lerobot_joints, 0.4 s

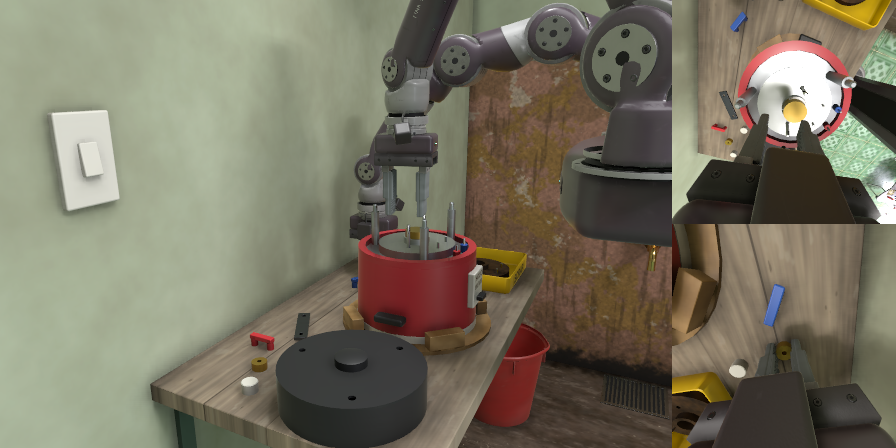R joints -4 69 21 57 0 34 -86, 545 -155 15, -1 0 -100, 100 0 -1, 21. L joints -27 17 37 93 0 32 -55, 395 21 207, 0 0 -100, -99 -16 0, 43. Torso joints 819. Base. Camera 59 804 402, 50 -83 -25, -86 -51 -3
{"right_j1.pos": -4.0, "right_j2.pos": 68.9, "right_j3.pos": 20.8, "right_j4.pos": 56.6, "right_j5.pos": 0.2, "right_j6.pos": 34.0, "right_j7.pos": -86.1, "right_grip.pos": 23, "left_j1.pos": -26.6, "left_j2.pos": 17.3, "left_j3.pos": 36.9, "left_j4.pos": 93.0, "left_j5.pos": 0.3, "left_j6.pos": 32.5, "left_j7.pos": -54.8, "left_grip.pos": 45, "t1.pos": 819.5, "forward.pos": 0.0, "left.pos": 0.0, "turn_left.pos": 0.0}

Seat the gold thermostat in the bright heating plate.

{"right_j1.pos": -4.0, "right_j2.pos": 68.9, "right_j3.pos": 20.8, "right_j4.pos": 56.6, "right_j5.pos": 0.2, "right_j6.pos": 34.0, "right_j7.pos": -86.1, "right_grip.pos": 0, "left_j1.pos": -14.3, "left_j2.pos": 28.6, "left_j3.pos": 32.1, "left_j4.pos": 80.6, "left_j5.pos": 0.2, "left_j6.pos": 38.1, "left_j7.pos": -46.1, "left_grip.pos": 41, "t1.pos": 819.4, "forward.pos": -0.1, "left.pos": 0.0, "turn_left.pos": 0.0}
